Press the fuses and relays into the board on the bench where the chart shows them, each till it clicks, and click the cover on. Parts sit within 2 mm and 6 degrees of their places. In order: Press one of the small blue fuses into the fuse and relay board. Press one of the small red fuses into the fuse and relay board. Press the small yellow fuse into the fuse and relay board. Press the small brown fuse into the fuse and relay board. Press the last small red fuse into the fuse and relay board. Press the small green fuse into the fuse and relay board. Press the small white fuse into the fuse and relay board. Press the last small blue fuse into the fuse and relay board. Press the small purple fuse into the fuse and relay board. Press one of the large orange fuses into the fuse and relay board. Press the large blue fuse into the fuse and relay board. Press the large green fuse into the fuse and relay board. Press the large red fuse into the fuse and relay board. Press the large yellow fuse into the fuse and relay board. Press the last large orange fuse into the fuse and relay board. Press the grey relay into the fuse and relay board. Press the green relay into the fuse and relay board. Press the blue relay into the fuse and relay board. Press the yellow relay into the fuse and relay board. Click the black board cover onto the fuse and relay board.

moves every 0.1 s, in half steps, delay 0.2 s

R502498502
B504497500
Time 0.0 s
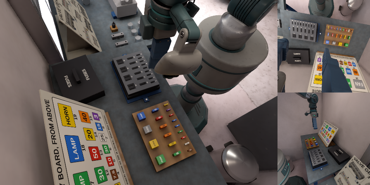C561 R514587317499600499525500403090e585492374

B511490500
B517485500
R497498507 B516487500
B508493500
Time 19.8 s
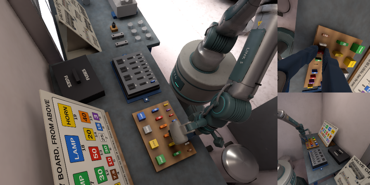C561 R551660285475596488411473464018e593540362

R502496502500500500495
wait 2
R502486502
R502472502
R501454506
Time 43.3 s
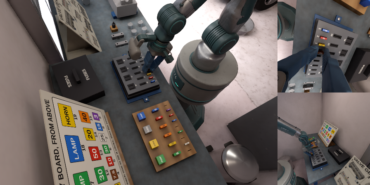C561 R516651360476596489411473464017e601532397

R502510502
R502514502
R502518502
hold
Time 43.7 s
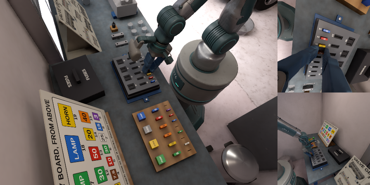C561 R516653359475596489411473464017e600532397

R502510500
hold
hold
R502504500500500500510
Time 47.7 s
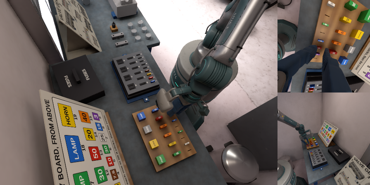C561 R541653308476596490411473463021e595534379

R502504502
R502502502
hold
hold
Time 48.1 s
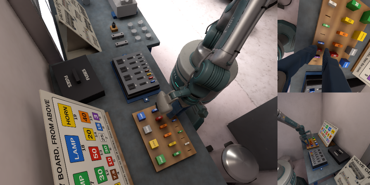C561 R541656307476596489411473463021e594535379

hold
hold
hold
R501498504
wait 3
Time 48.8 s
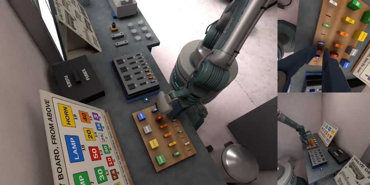C561 R541656308476596489411473463021e594534379

R502502502
R502508502
R504512503
R504512503
R502508502
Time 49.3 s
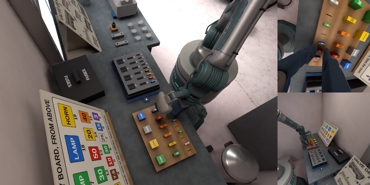C561 R541658308476596489411474463021e593535378

R502506502
hold
hold
hold
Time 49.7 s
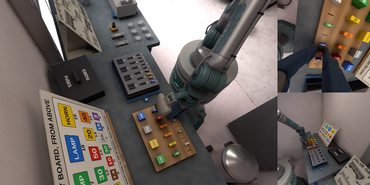C561 R541660308476596489411473463021e593535377

R502498502500500500492
hold
hold
hold
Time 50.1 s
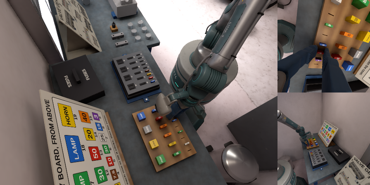C561 R541660308476596489411474463018e593535376

hold
R502496502498500500495
hold
hold
R502498502
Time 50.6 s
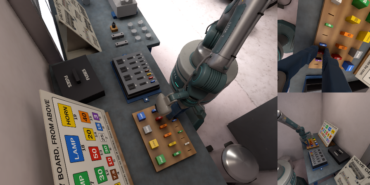C561 R541659308476596489411473463018e593535377

R502492502
R502482502
R502468502
R499454504
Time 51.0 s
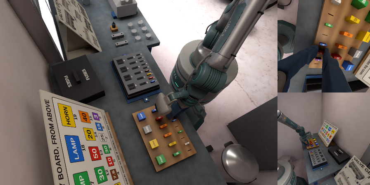C561 R541657308476596489411473463018e594535378

R493448517
R485448538
R474462560
R465478579
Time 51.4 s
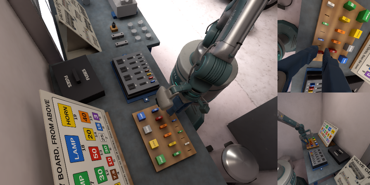C561 R539647313476596488411473463018e597533385

R461492588
R460496592
R458498592
R458498592
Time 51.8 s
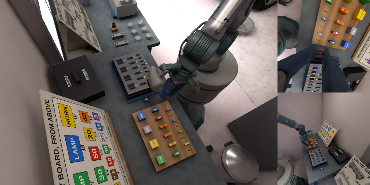C561 R530646331476596488411474463018e601532394

R460498592504502501500
R460498592
R461498586
R465500577
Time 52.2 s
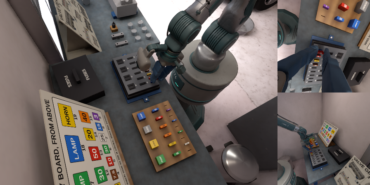C561 R522646348476597489411474464018e604532398

R474502562
R480506549
R485510534
R492512521
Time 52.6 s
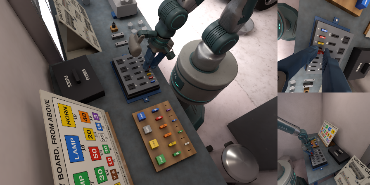C561 R515647363476596489411474464018e604532399

R496512509
R499510504
R502508502
R502504500
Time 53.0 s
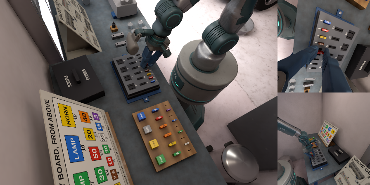C561 R514649365476596490411474464018e602532398

hold
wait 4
R502500500
hold
hold
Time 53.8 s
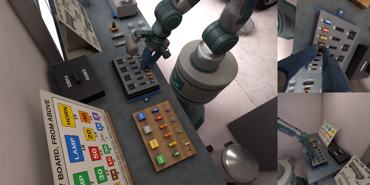C561 R514650365476596490411474464018e601532398

hold
R502500500500500500490
R502504500
R502508500
R502510500
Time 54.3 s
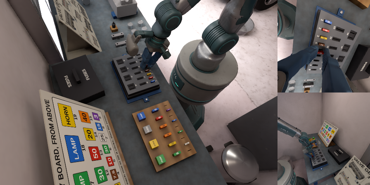C561 R514651365476597490411474464018e601532397

R502510500
R502510500
R504514501
R504516501
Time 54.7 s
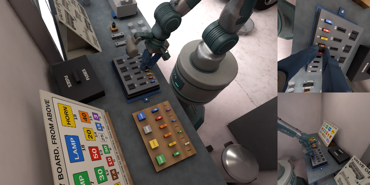C561 R514652365476596490411474463017e599532397

R504514501
R502512500
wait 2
R502504500500500500510
R502498500500500500503
R502496500
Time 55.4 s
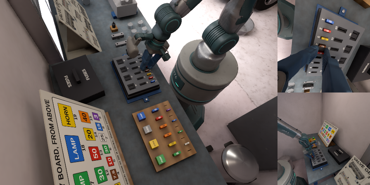C561 R514653365475596490411473464018e599532397

R506496501
R504490501
R504480501
R507480503
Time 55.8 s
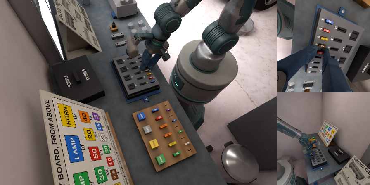C561 R514652364475596490411473463021e600532397

R515486507
R515496507
R511502504
R506508503
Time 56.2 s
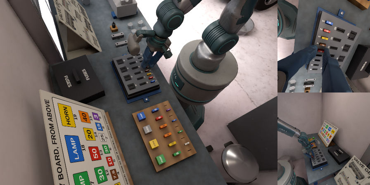C561 R516650365475596490411473464021e604532399

R504512503
R502514500
R502516500
R502516500
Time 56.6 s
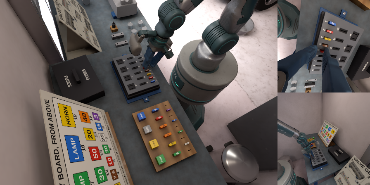C561 R517651366475596490411473464021e603532398

hold
hold
R502504500
R505492497
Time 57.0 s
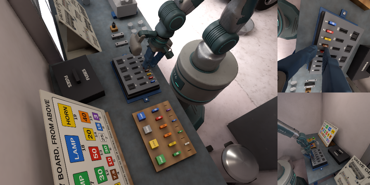C561 R517651366474596489411472464021e603532398

R512484478
R520480459
R528486438
R531492424
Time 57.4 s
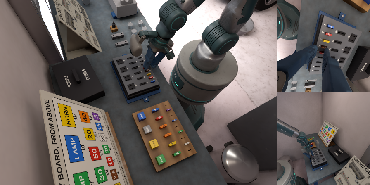C561 R519649360475596490411473464021e605532399

R534498415
R539498410
R540498408
R540498406
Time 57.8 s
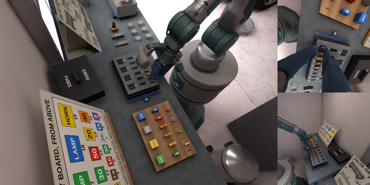C561 R527648341475596491411473464021e603532397

R540498406
R540498406
R540498408
R538498405
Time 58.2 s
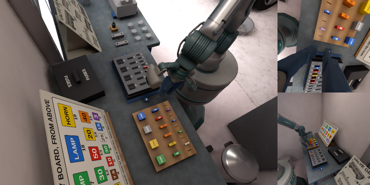C561 R534648324475596490411473464021e599532391

R540498406
R538500407
R534502419
R529506432
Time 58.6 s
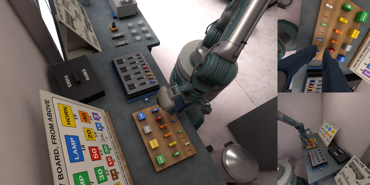C561 R544649301475596490411473464021e596534380

R524512450
R517518465
R510520480
R505518493
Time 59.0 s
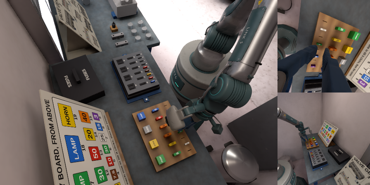C561 R548652291476596490411474464021e594537371

R502514500
R502510502
hold
R502500502
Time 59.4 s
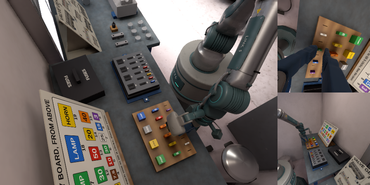C561 R548655290476596490411474464021e593537368

hold
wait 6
R501504504
R501508504
R502512502
